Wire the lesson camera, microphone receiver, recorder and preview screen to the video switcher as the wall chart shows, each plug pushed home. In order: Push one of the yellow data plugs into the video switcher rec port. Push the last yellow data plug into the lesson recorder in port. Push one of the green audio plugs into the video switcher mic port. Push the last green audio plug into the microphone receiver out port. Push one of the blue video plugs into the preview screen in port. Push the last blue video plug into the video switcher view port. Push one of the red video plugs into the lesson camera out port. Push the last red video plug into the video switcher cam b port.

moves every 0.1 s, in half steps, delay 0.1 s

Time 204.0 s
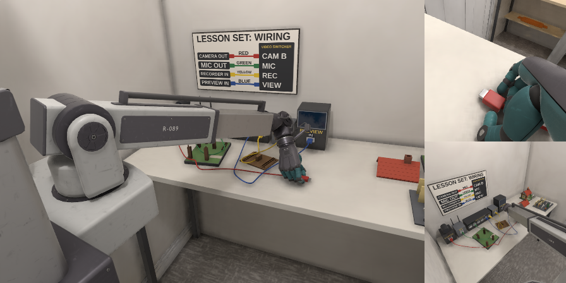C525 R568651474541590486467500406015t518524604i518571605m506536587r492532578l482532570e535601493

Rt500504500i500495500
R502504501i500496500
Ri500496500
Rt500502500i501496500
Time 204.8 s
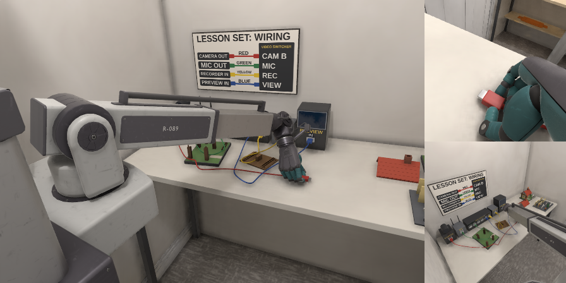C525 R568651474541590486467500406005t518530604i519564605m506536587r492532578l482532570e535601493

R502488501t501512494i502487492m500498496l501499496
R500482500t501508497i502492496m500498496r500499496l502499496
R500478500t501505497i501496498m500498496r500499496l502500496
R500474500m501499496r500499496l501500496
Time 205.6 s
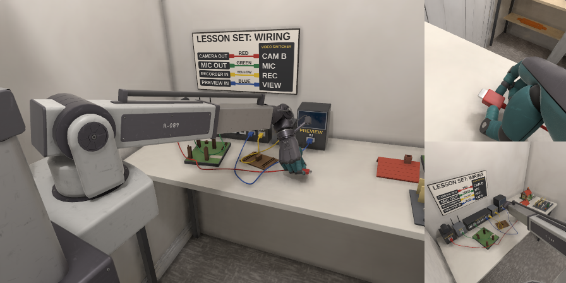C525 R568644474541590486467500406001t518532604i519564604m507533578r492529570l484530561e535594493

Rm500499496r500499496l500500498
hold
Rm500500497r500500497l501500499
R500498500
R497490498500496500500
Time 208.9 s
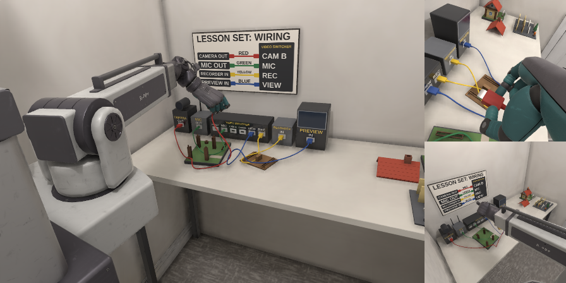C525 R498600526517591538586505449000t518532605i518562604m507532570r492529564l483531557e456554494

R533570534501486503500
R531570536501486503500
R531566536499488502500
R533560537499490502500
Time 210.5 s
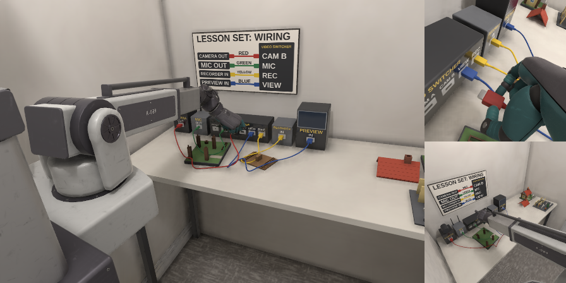C525 R512631546506593537593508464001t518532604i518563605m507532570r492528564l483531556e473579511

R508512510
R512522518
R516528526
R517532528
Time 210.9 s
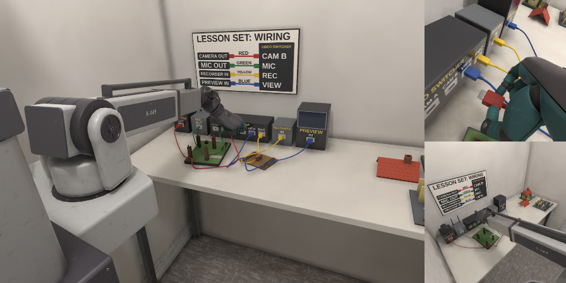C525 R514633548506593537593508464001t517532604i518564605m507532570r492528564l483531556e474581513

R516532526
R514524519
R510514514501502498500
R506506506
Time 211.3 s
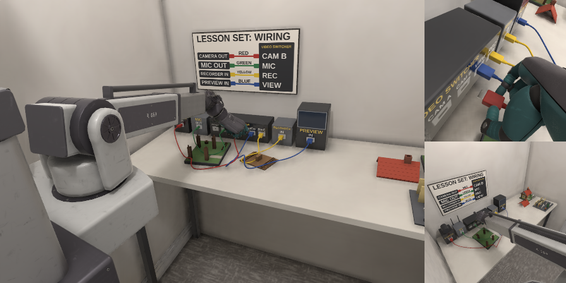C525 R517640554506593537593508464001t517532604i518564605m507532570r492528564l483531556e477587519

hold
hold
R507504512502504501500
R513506523503508499500
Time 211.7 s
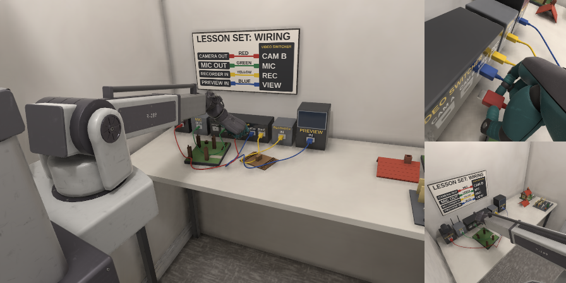C525 R517640554507593537593508464001t517532604i518564605m507532570r492528564l483531556e477588520

R512504522
R509500516
R508498513
R507500512
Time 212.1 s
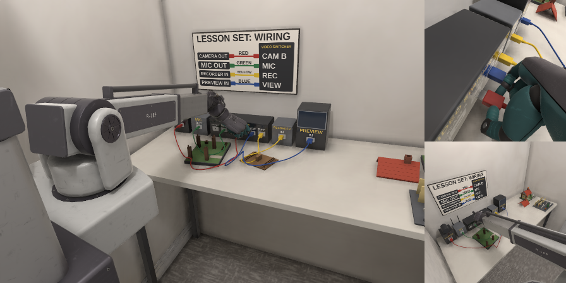C525 R519641559509592538591508460001t517532604i518564605m507532570r492528564l483531556e478589525

R504500508
Rt503508496i502491495
Rt502509495i502489494
Rt503511494i503487493
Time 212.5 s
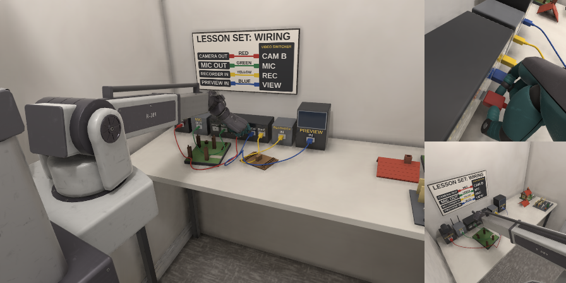C525 R520641560509592538591508460001t517532604i518564605m507532570r492528564l483531556e479589526

Rt502513494i503486493
Rt503516491i504483490m500500501l500500501
R503502507503504499500t503520488i503480486
R505504511504506501500t503521487i504480486
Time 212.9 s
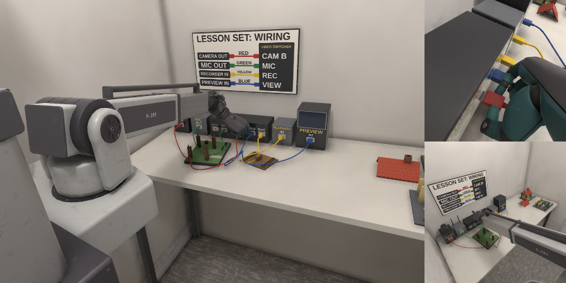C525 R520641560509592538591508460000t518532604i519563605m507532570r492528564l483531556e479589526

R505502513504506501500i505480487
R504502515502506501500t504522487
R506502516500506500500
R508502517498504499500
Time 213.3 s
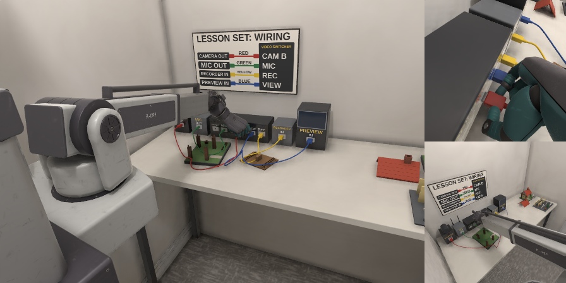C525 R520641561510591540589509456000t516532604i518562604m507532570r492528564l483531556e479589528

R507502519499502502500t505521488i505479486m500500499
R505502518499502504500
hold
R504502512498500499500
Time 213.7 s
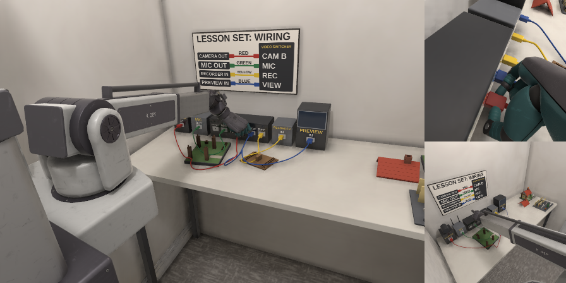C525 R521641562511591540588510453000t515533604i518562604m507532570r492528564l483531556e480589530

hold
hold
hold
R502502504500494500500
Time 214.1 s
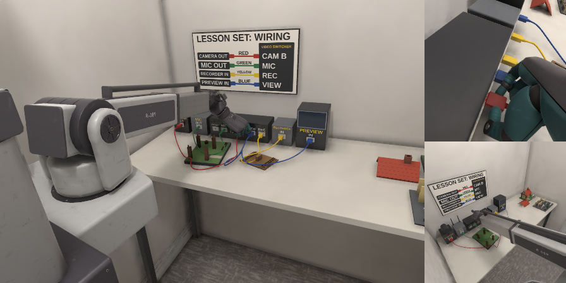C525 R521641562512591539587510452000t514533604i518562604m507532569r492528564l483531556e480589531

R501500496500492500500
R499500494499494502500
hold
R499500497t503521486
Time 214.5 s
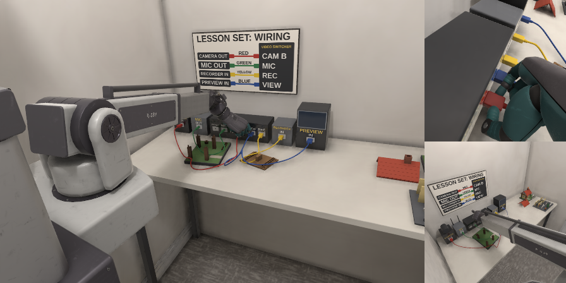C525 R521641562510591540589510456000t517532605i518562604m507532569r492528564l483531556e480589528

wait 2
R501500498t501512494i502489494r500500499
R502500501t499500500i500499500r500500501
Rt500499500i500501500r499500500
Rr500500499
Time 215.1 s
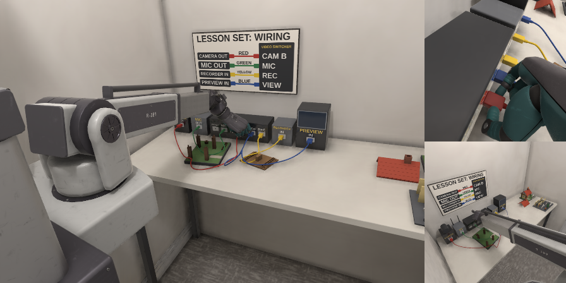C525 R521641562510591539589510456001t516532605i518563605m507532569r492528564l483531556e480589529

R501494498t501499499i500500499r500500499
R500482493t501498500i500501500
R495464479501500498500t499495499i499504500m500500501r500500501
R488452468502500497500t500495500i499505501m500501508r500501505l500500502
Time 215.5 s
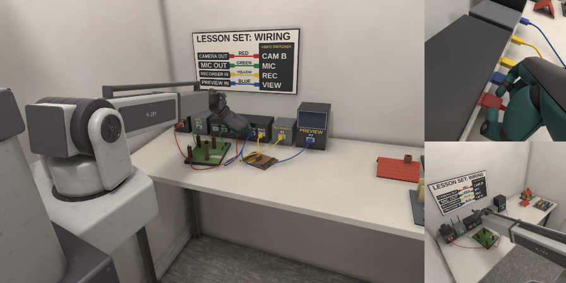C525 R521639560510591540589510456004t517530605i518565604m507532569r492528564l483531556e480587528

R481448453502500494500t500497499m500502509r500501506l500500508
R481448446503500492500m499503510r499503507l500500509
R485460454502500494500m499503509r499502509l500502510
R490474469501500496500m500501503
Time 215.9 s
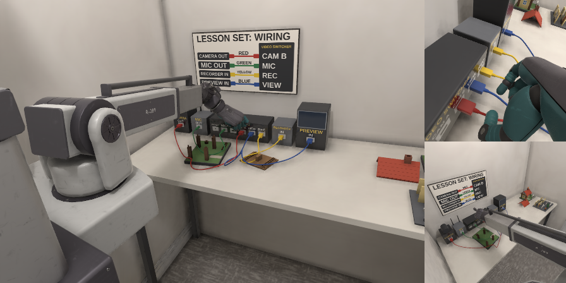C525 R517627550514590541590506456011t517526604i517569605m506535579r492530572l482530564e474579517

R496488485m500501503l500502505
Rm500501503r500500502
Rm500501503
Rm500501502
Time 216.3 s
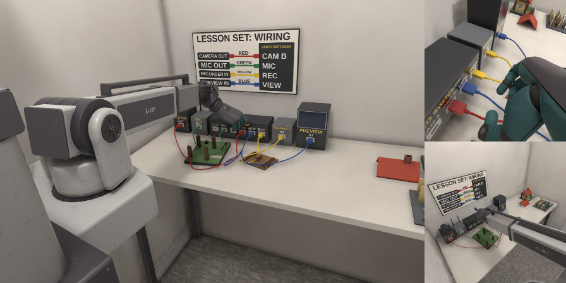C525 R515625548515590541590505456012t517526604i517570606m506536584r491531578l482532570e472576513

R501498498t500498500i500502500m500500502l500500501
R498492492t499495501i499505500m500500502
R494482484t499492503i499508500
R487468469498500499500t498490504i498510503
R480456458498502496500t498489507i498511508
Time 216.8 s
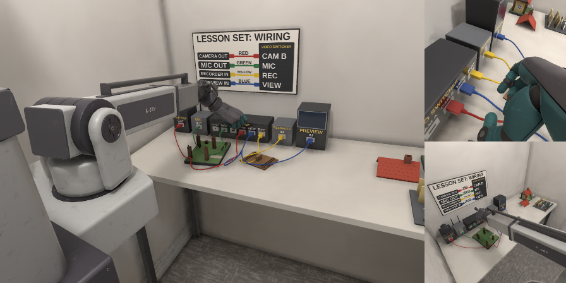C525 R515623546515590541590505456019t517521605i517574606m506536587r491531579l482532570e471575511

R475446444i499507507
R471438439499500497500i500504505
R471442442498500496500t500498502
R478450451
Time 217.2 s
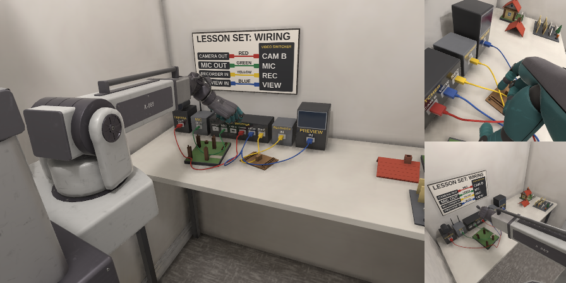C525 R510613536518590541589503455034t515511611i515584613m506536587r491531579l482532570e465565500

R485466466498500499500
R492478480498500499500
R497490491
hold
